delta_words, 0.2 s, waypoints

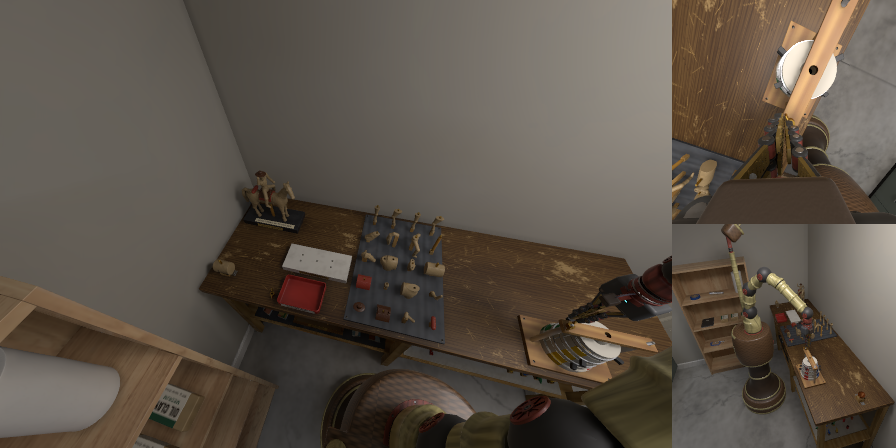R 700 704 210, 0 100 0, 20 0 -98, 2. Base. Head 16 52. Camera 1767, 0 79 61, 100 0 0

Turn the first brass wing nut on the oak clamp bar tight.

R left 4 down 2 near 12 ccw 10 open 42 B500500500
